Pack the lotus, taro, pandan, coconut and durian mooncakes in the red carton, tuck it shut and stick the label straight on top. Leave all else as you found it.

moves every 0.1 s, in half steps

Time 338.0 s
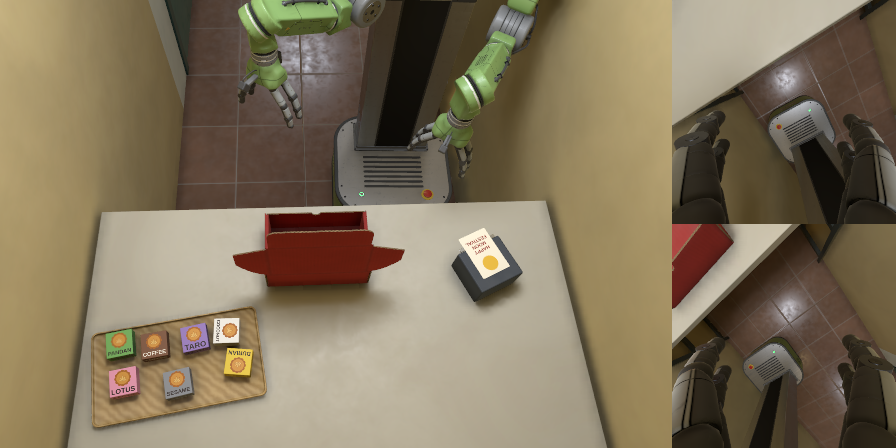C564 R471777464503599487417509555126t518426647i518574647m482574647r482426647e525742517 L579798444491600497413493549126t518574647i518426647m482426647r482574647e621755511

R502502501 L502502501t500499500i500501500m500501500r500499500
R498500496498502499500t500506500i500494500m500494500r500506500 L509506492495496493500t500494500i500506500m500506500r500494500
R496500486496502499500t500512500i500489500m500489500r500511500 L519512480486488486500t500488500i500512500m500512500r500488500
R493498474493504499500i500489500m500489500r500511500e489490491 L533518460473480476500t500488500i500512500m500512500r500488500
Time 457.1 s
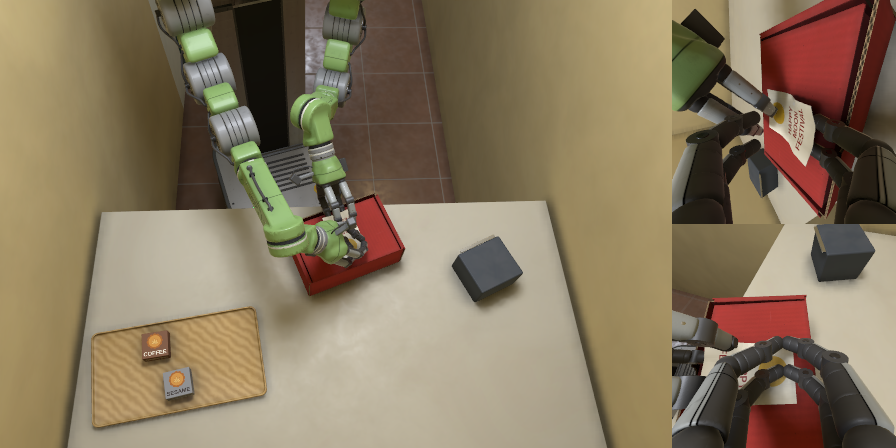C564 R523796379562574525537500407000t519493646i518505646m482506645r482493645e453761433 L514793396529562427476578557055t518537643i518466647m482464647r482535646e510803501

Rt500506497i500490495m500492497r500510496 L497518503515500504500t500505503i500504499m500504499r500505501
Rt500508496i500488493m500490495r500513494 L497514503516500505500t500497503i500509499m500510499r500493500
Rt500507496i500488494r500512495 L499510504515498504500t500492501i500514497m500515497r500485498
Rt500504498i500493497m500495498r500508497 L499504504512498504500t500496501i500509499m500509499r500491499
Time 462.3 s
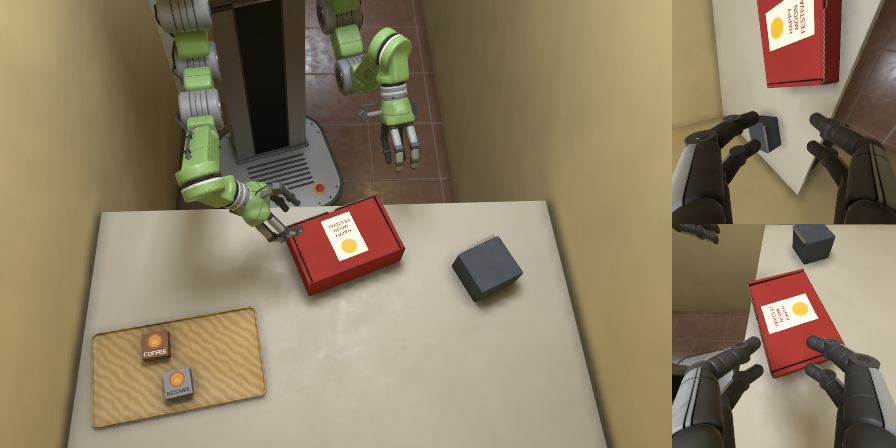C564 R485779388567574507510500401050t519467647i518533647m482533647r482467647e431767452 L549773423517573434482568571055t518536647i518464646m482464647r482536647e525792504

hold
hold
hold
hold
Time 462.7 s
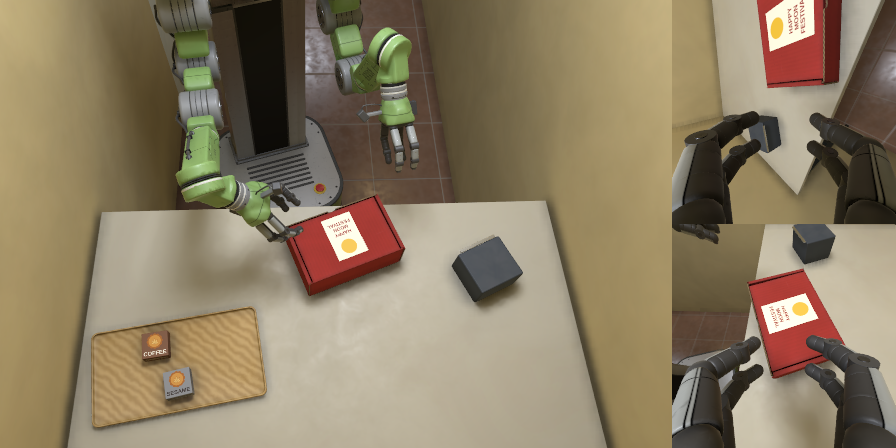C564 R485779388567574507510500401050t519467647i518533647m482533647r482467647e431767452 L549773423517573434482568571055t518536647i518464646m482464647r482536647e525792504

hold
hold
hold
hold
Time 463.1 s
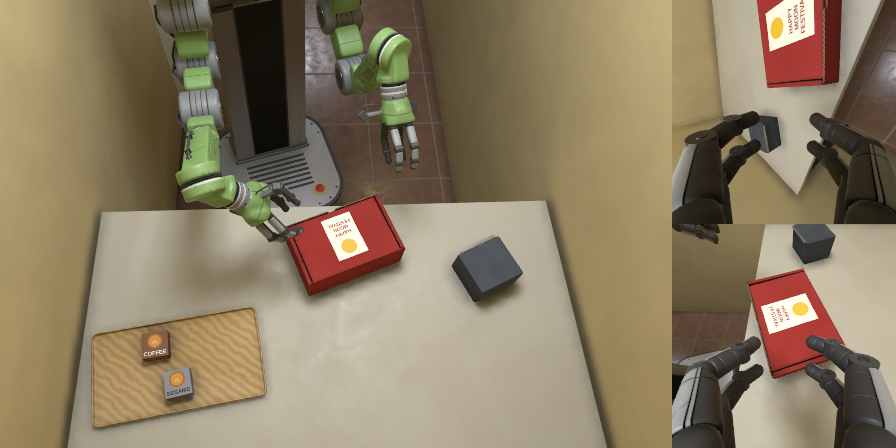C564 R485779388567574507510500401050t519467647i518533647m482533647r482467647e431767452 L549773423517573434482568571055t518536647i518464646m482464647r482536647e525792504

done
